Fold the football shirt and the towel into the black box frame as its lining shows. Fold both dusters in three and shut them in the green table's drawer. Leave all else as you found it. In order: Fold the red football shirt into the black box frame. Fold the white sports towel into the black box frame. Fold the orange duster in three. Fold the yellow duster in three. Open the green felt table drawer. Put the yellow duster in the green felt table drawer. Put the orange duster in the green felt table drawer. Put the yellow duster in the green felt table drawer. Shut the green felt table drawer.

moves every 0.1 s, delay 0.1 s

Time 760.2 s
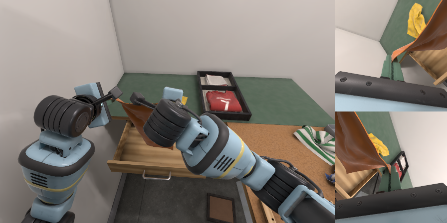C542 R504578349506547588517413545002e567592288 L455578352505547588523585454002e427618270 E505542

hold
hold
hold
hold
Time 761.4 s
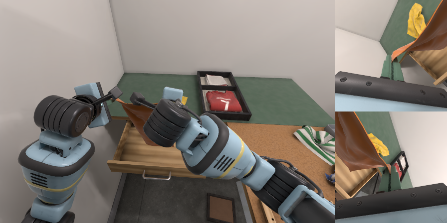C542 R504578349506547588517413545002e567592288 L455578352505547588523585454002e427618270 E505542

hold
hold
hold
hold
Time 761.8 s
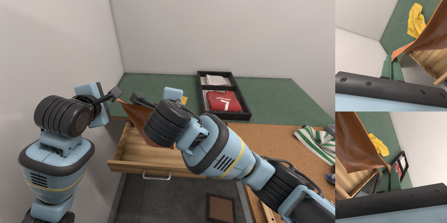C542 R504578349506547588517413545002e567592288 L455578352505547588523585454002e427618270 E505542

B499500500
B490502500
B476504500
B463506500
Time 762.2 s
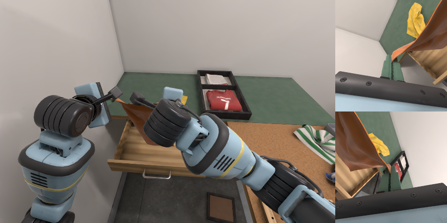C543 R504579349506547588517413546002e566592286 L455579352505547588523585453002e427617268 E505542

B458507499
B464506499
B479503500
hold
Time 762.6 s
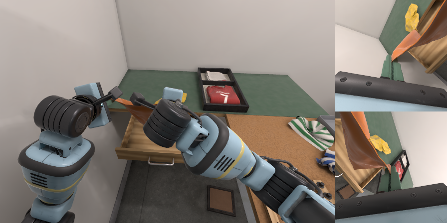C542 R505578349506546588517412545002e567592290 L455578353506546589523586454002e428618272 E505542

hold
hold
hold
hold
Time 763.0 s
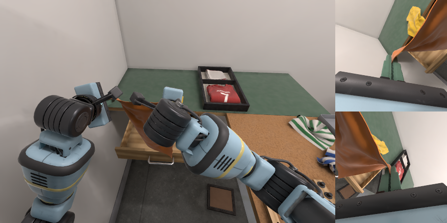C542 R504578349506547588517413545002e567592288 L455578352505547588523585453002e427618270 E505542

hold
hold
hold
hold
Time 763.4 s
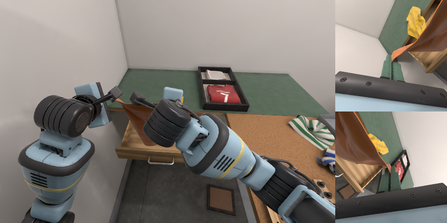C542 R504578349506547588517413545002e567592288 L455578352505547588523585453002e427618270 E505542

hold
hold
hold
hold
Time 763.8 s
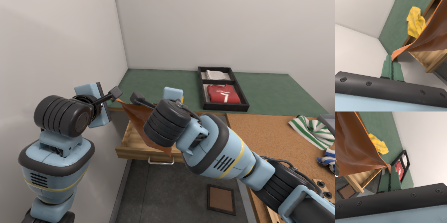C542 R504578349506547588517413545002e567592288 L455578352505547588523585454002e427618270 E505542

hold
hold
hold
hold
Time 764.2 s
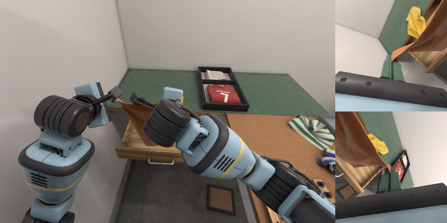C542 R504578349506547588517413545002e567592288 L455578352505547588523585454002e427618270 E505542

hold
hold
hold
B501500500
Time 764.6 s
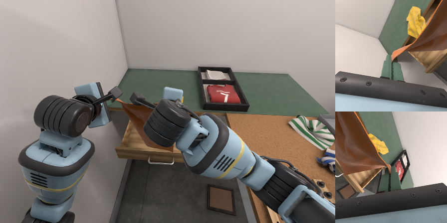C542 R504578349506547588517413545002e567592288 L455578352505547588523585454002e427618270 E505542

B508498500
B521495501
B536492501
B548490501
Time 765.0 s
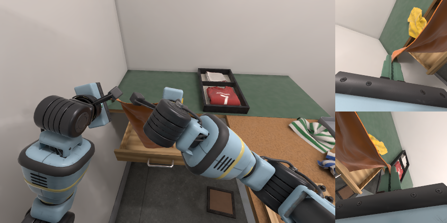C542 R505578349506546588517412545002e567592289 L455578352506546589523586454002e428618271 E505542

B555488501
B556488502
B553488502
B545490501
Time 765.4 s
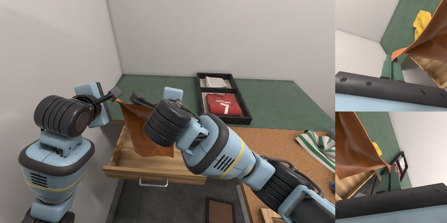C542 R504578349506547588517413546002e566592285 L455578352505547588523585453002e426617267 E505542

B534492500
B520496500
hold
hold
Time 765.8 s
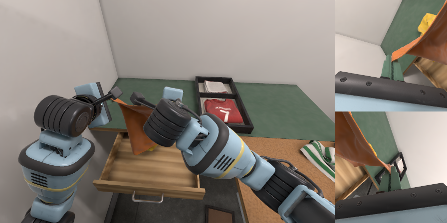C542 R504578349505547588517413546002e566592287 L455578352505547588523585453002e427617269 E505542

hold
hold
hold
hold
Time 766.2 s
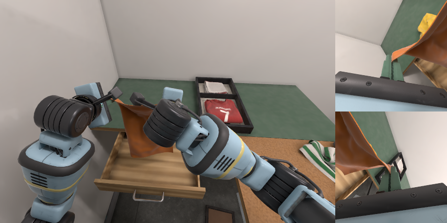C542 R504578349506547588517413545002e567592288 L455578352506547588523585453002e427618270 E505542

hold
hold
hold
hold
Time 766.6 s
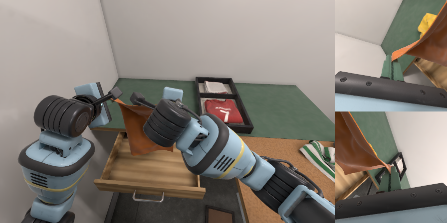C542 R504578349506547588517412545002e567592288 L455578352506547588523585454002e427618270 E505542

hold
hold
hold
hold
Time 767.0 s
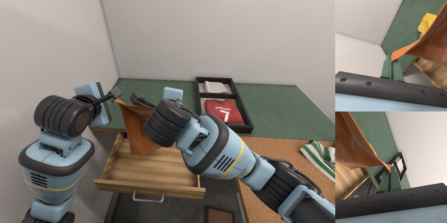C542 R504578349506547588517412545002e567592288 L455578352505547588523585454002e427618270 E505542

hold
hold
hold
hold
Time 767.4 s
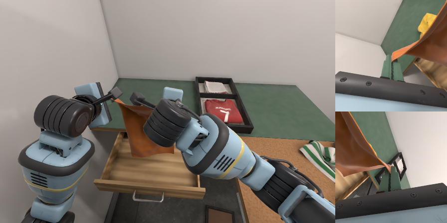C542 R504578349506547588517413545002e567592288 L455578352505547588523585454002e427618270 E505542

hold
hold
hold
hold
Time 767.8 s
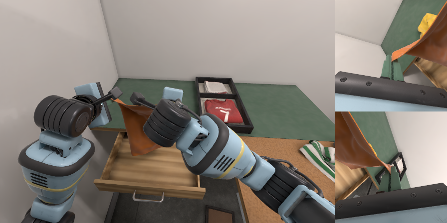C542 R504578349506547588517413545002e567592288 L455578352505547588523585454002e427618270 E505542

hold
hold
hold
hold
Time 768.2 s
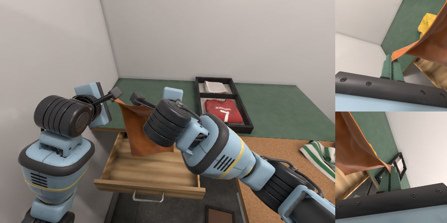C542 R504578349506547588517413545002e567592288 L455578352505547588523585454002e427618270 E505542

hold
hold
hold
hold
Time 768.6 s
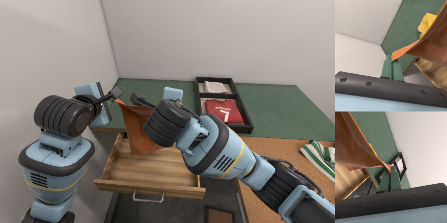C542 R504578349506547588517413545002e567592288 L455578352505547588523585454002e427618270 E505542

hold
hold
hold
hold
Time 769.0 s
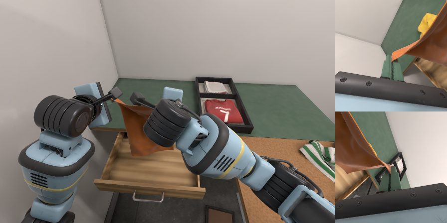C542 R504578349506547588517413545002e567592288 L455578352505547588523585454002e427618270 E505542

hold
hold
hold
hold
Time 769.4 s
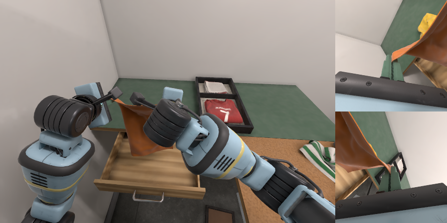C542 R504578349506547588517413545002e567592288 L455578352505547588523585454002e427618270 E505542

hold
hold
hold
hold
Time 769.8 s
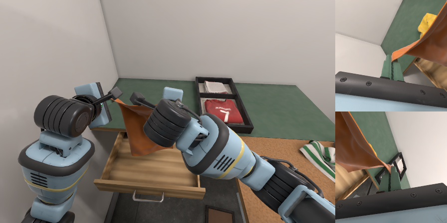C542 R504578349506547588517413545002e567592288 L455578352505547588523585454002e427618270 E505542

hold
hold
hold
hold
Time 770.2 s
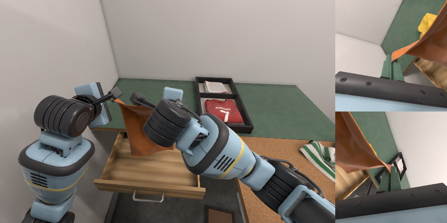C542 R504578349506547588517413545002e567592288 L455578352505547588523585454002e427618270 E505542

hold
hold
hold
hold
hold
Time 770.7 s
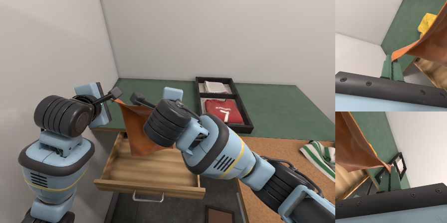C542 R504578349506547588517413545002e567592288 L455578352505547588523585454002e427618270 E505542

hold
hold
hold
hold
R504505501498500500500 L504505502498500500500
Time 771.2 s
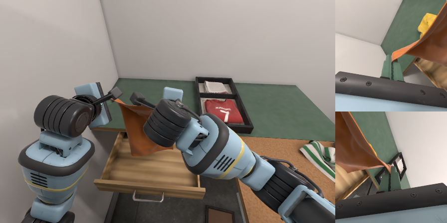C542 R504578349506547588517413545002e567592288 L455578352505547588523585454002e427618270 E505542

R508511503497500500500 L508511503497500500500
R510513504497500500500 L510513504497500500500
R509513504497500501500 L510513504497500500500
R508513503496500501500 L509513504496500501500
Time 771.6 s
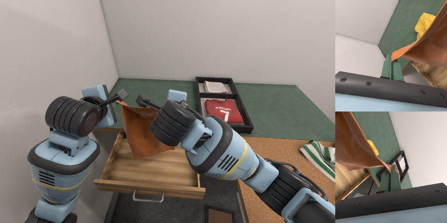C542 R508583351505551586517415549002e570594286 L458583354505550586523583450002e429618270 E505542

R509513503496500500500 L508513503496501501500
R509512504496500500500 L509512503496501500500
R509513504496500500500 L509513504496500500500
R509513503497500500500 L509513504497500500500
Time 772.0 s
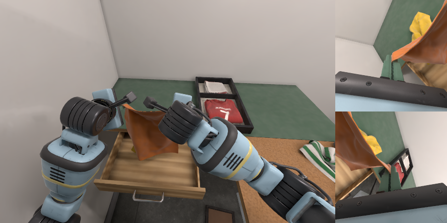C542 R512589352505556583517418554002e573596285 L462589355505556583522580445002e432618270 E505542

R509513503497500500500 L509513504497500500500
R509512503497500501500 L509513504496500500500
R509512504496500501500 L509512504496500500500
R510513504496500500500 L509512503496500501500
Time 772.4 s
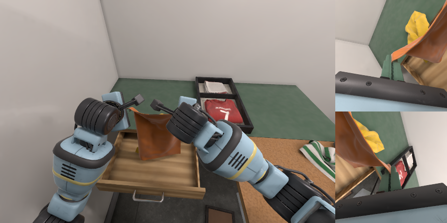C542 R515594354505559581518420557002e575597283 L466594357506559580522578441002e433618270 E505542

R509513503496500500500 L509513503497500501500
R509513503497500500500 L509513504497501500500
R508512503497500500500 L508512504496501500500
R505507502 L505507502
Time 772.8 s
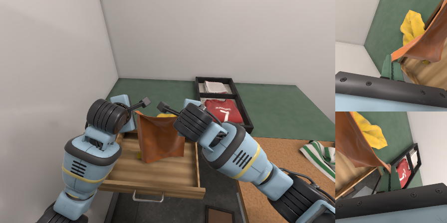C542 R520600355505564577518424562002e579599281 L470600359506564577521574437002e436618271 E505542

hold
hold
hold
R500500500
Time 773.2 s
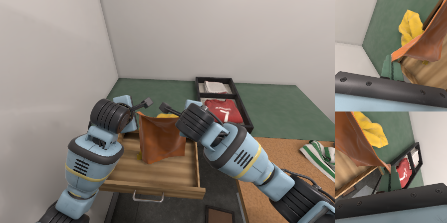C542 R520600356505564577518424563002e579599281 L471600359506564576521574436002e437618271 E505542

hold
hold
hold
hold
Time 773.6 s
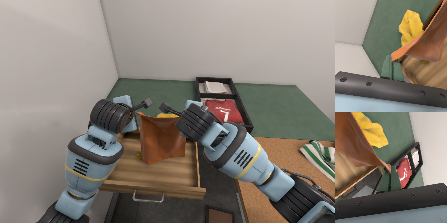C542 R520600356505564577518424562002e579599281 L471600359506564576521574436002e436618271 E505542

hold
hold
hold
hold
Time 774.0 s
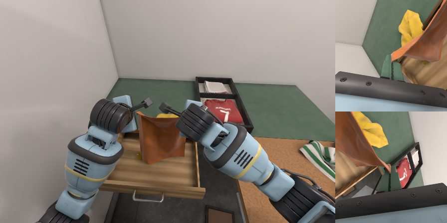C542 R520600356505564577518424562002e579599281 L471600359506564576521574436002e436618271 E505542

hold
R500502495499500500500 L500502495499500500500
R500505490498500500500 L500505490498500500500
R500506488497500500500 L501506488498500500500
R501506488497500500500 L501506488497500500500
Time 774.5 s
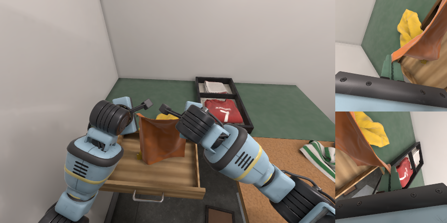C542 R520602353505566575518425564002e580601280 L471602356506566575521573435002e436619268 E505542

R500505488498500501500 L500506488497500500500
R500506488498500501500 L500506489497500500500
R500506488497500500500 L500505489e503504492
R500506488497500500500 L501506488498500501500
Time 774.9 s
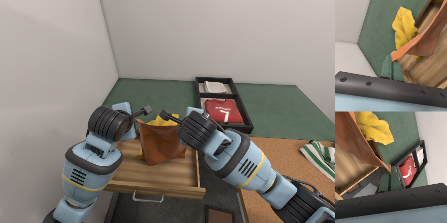C542 R520604348504568573519428566002e580603278 L471604351506568573521570432002e437621265 E505542

R500508489497501500500 L500509489497500501500
R500511490497501500500 L499511490497500500500
R499512491497500500500 L499512491497500500500
R500512491497500500500 L500511491497500500500
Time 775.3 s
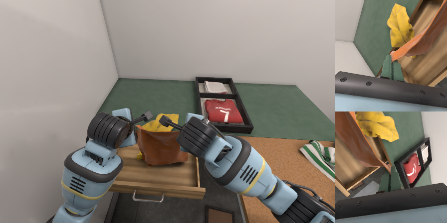C542 R520608343505571570519431569002e580605276 L471608346505571570521568430002e436623262 E505542

R500512490497500500500 L500511490497500500500
R500512490497500500500 L500512490497500500500
R499511490497500500500 L499512490497500501500
R499511490497500501500 L499512490497500501500
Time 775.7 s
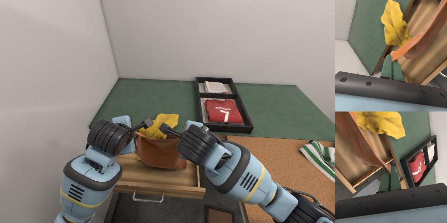C542 R520613339505574567519434572002e581607273 L471613342505574567521565427002e435625258 E505542

R499512490497500501500 L499512491497500500500
R500511491497500500500 L500512491497500500500
R500511491497500500500 L500512490497500500500
R499512490497500500500 L499511490497500500500
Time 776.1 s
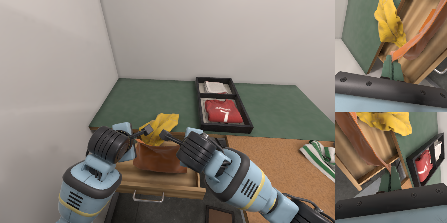C542 R520618335505577564519437575002e581610270 L471619338505577564520562424002e434626254 E505542

R499512490497500500500 L499512490497500500500
R500511490497500500500 L500512491497500500500
R500512490497500500500 L500512490497500501500
R499512491497500501500 L499511490497500501500
